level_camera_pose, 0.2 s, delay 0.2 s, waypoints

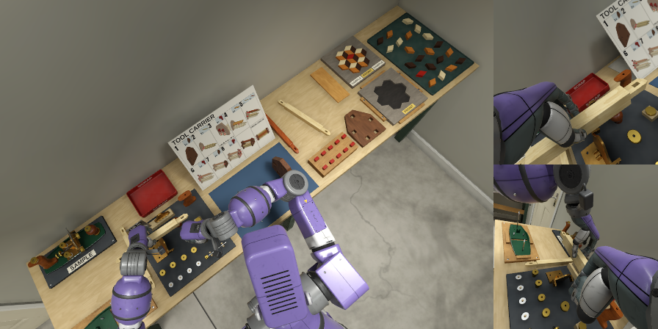R -279 1127 154, -17 98 -12, -97 -15 17, 0, tips 21 44 80, 18 46 124, 6 44 74, -10 40 66. L -442 1157 168, 5 100 2, 49 0 -87, 18, tips 18 -33 125, 22 -66 124, 4 -65 123, -10 -40 67. Base. Camera 1349, -7 93 36, 100 8 0
R430782288483598488403485517000t500500500i500500500m500500500r500500500 L389789292505600502549500413018t500500500i500500500m500500500r500500500 B500500500

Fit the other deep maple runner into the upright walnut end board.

R430782288482598488403484517000t500500501i500501501r500499500 L389789292505600503548500412003t500471488i499513496m500511495 B465442499
